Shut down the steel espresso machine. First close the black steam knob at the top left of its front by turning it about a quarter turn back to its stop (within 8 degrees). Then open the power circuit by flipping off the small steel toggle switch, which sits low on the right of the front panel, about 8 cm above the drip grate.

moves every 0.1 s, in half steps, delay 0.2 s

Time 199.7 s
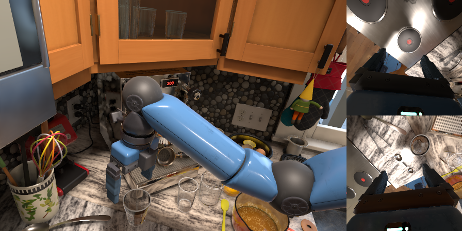C528 R491600348492600499562505578094e567570327 L461598244494600503470495595094e536568222

hold
R501498503501502503500
R501494507501506507500
R498490514502512516500
R499486522505518524497
R500486524506520527500
R500484524506522527495
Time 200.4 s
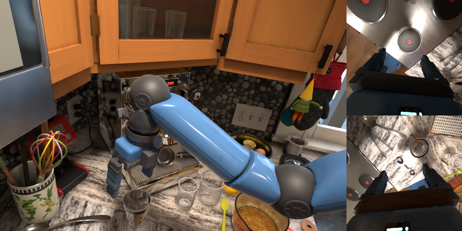C528 R491598350483599501566510574094e569572328 L460598244494600503470495595094e536568222

R498484525505522528500
R498484525507522529500
R498484523508522527500
R498484523506522527500
R498484523505522528500
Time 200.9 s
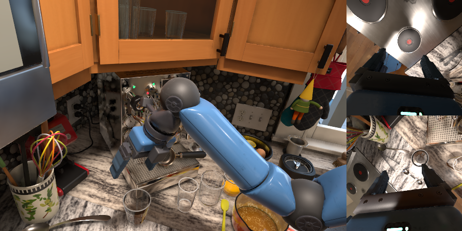C528 R490594357459590513576526560089e578581327 L461598244494600503470495595094e536568222

R500482524507522529497
R500482524507522529500
R500482524505522528496
R502484525505522528500
R501484522507522529500
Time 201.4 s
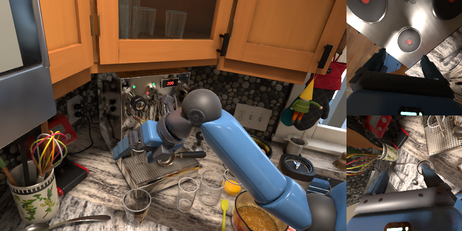C528 R490589364441576528578544545089e587588325 L461598244494600503470495595094e536568222

R501482522508522527500
R503480523508522527497
R503482523505522528500
R503482523505522528500
R503482523507522529500
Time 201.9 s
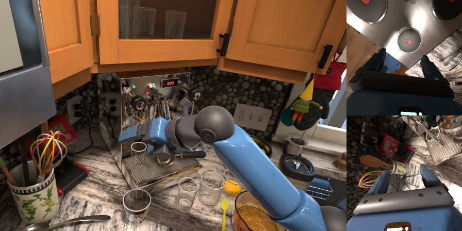C528 R490584371431556545571562532082e595593322 L461598244494600503470495595094e536568222

R505482524507522529500
R505482524508522527500
R507482525506522527497
R507480525505522528500
R507480525507522529495
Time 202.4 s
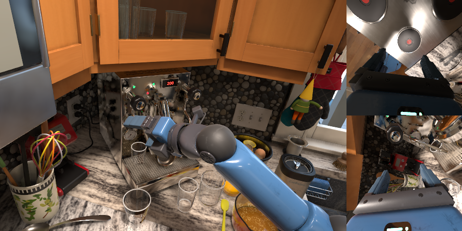C528 R491580377430534563558579522082e600595319 L461598244494600503470495595094e536568222

R507482525507522529500
R508480526505522528500
R508480526505522528500
R508480526506522527500
R508482521506520522500
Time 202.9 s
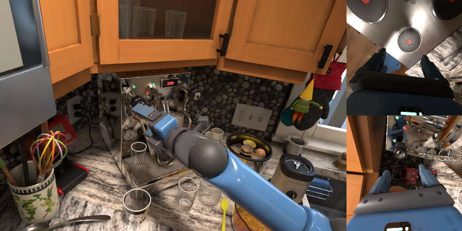C528 R493574385439512578538591516077e601596318 L461598244494600503470495595094e536568222

R506486516504514517497
R505494509502508510497
R503498503500502504497
R502498501499500502497
hold
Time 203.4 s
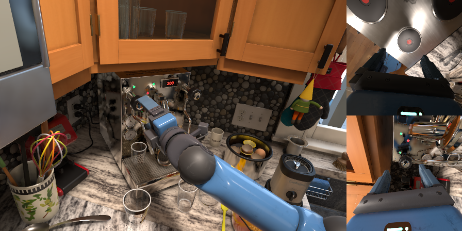C528 R494571389448500586525596515077e598595318 L461598244494600503470495595094e536568222

hold
hold
R498500505498500505500
R495500511492500514496
R491500520489500521500
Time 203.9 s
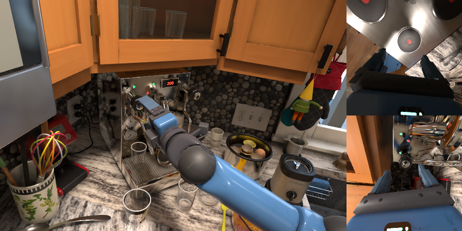C528 R495571389448500586524596515074e598595318 L461598244494600503470495595094e536568222

R489502526484500526497
R488504527483500530500
R486504527482500531497
R485500528483500530500
R486502531483500528497
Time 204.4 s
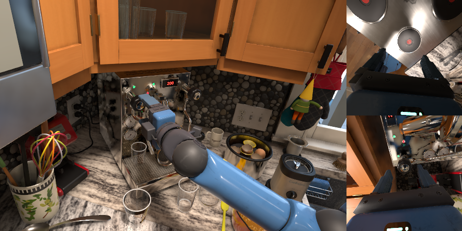C528 R491572395448500586501600501064e596593320 L461598244494600503470495595094e536568222

R484502532486500522500
R482500531488500517500
R486498527493500510500
R490500518497500507500
R496498509498500504500
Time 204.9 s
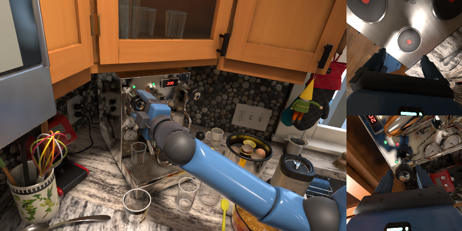C528 R487572404449500586480597488061e590589325 L461598244494600503470495595094e536568222

hold
L503498499
R501500498500500500480
hold
hold
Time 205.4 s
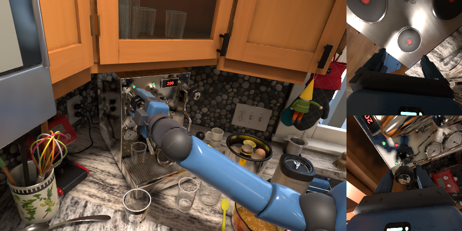C528 R486572406449500586478597487061e589588326 L461598244494600503470495595094e536568222

hold
hold
hold
R502500501498500504496
R500500500486500522500
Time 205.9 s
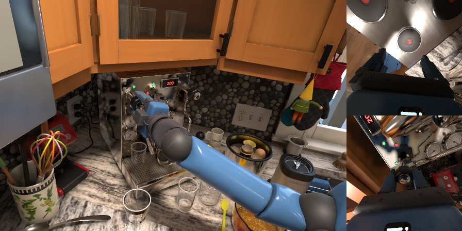C528 R486572406449500586477597487043e589588326 L461598244494600503470495595094e536568222

R500500500474500545500
R500500500460500566500
R500500500452500579500
R500500500449500587500
R500500500449500587500
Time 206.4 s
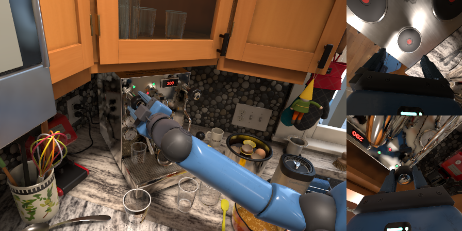C528 R486572406449500586443575466043e588588326 L461598244494600503470495595094e536568222

R502500501450500585500
R502500501450500583500
R502500501458498571500
R502500501466498557500
R502500501477500538500
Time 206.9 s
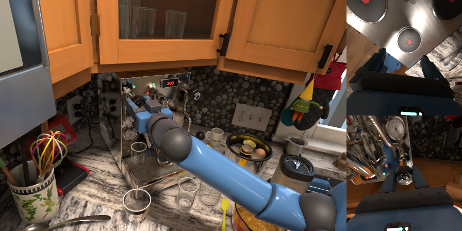C528 R486572406449500586414492449043e588588326 L461598244494600503470495595094e536568222

R502500501489500521500
R502500501494498513500
R502500501498498505507
R502500501497498503505
hold
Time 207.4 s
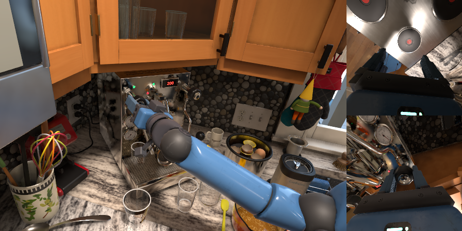C528 R486572406449500586420464452044e588588326 L461598244494600503470495595094e536568222

hold
hold
hold
hold
R502500501499500502519
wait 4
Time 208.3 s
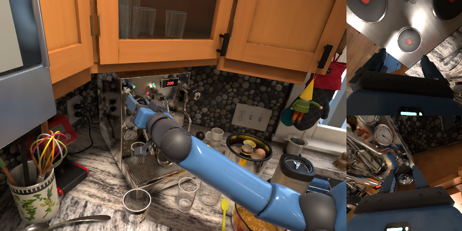C528 R486572406449500586420463453047e588588326 L461598244494600503470495595094e536568222

hold
R504498491
R511498479
R528500462499498502500
R548502445494496504500
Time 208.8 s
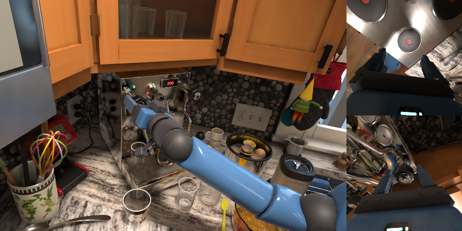C528 R487572405449500586420462453063e589589326 L461598244494600503470495595094e536568222

R561510455486494507460
R562516488478490515460
R559522515474488519460
R555524524472488518500
R552522525470488518460 L499500502
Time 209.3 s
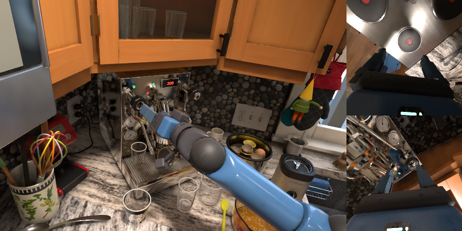C528 R500575396443507582427450453059e602596320 L461598243494600503470495595094e536568222

R551520523470486518462
R550520520472486518500
R551520518472488518500
R553520519472488518500
R552520521470486518500
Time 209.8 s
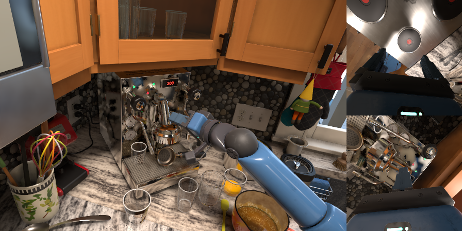C528 R515581403431517571443427463000e616600320 L461598244494600503470495595094e536568222

R549518522470486519500
R549520522471488520500
R550520520472488518500
R551518518470486518500
R552518521470486518500
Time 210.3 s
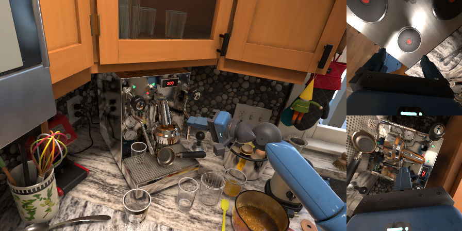C528 R529587409420522556461410479000e624602319 L461598244494600503470495595094e536568222

R550522526470486518500
R539530537471484516500
R525540552475480513500
R505544563482480507500
R480546570489482500500
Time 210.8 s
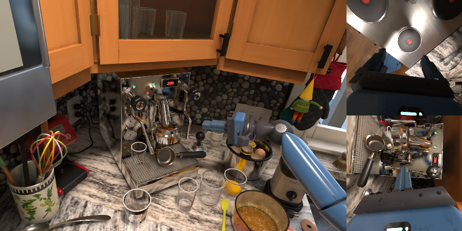C528 R542594417410521537477403501000e627601323 L461597243494600503470495595094e536568222

R471540561495484496500
R478526541497490497500
R487514520499496497500
hold
hold
